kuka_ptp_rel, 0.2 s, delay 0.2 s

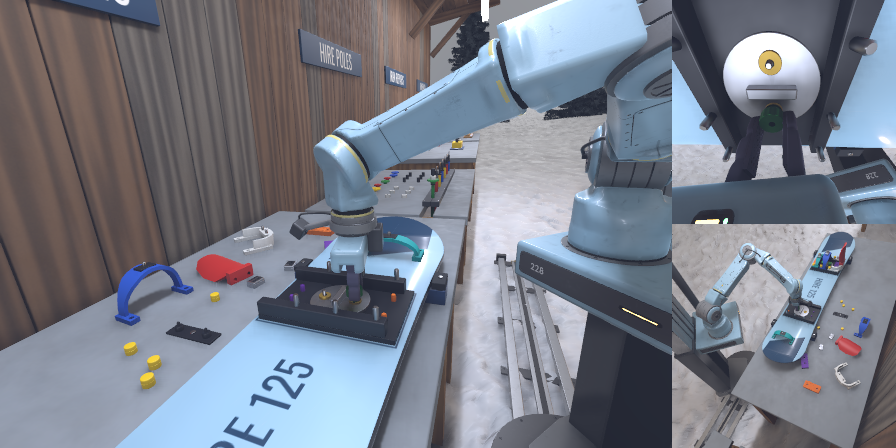R joints -40 67 -72 105 47 81 127, 568 -23 79, 0 0 -100, -45 -89 0, 23. Torso joints 568. Base. Camera 715 425 325, -25 -92 -30, -96 28 -7

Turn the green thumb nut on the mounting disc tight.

PTP_REL {A1 -0.67, A2 1.26, A3 -1.56, A4 0.36, A5 0.48, A6 1.97, A7 6.90}
GRIP(0.0)
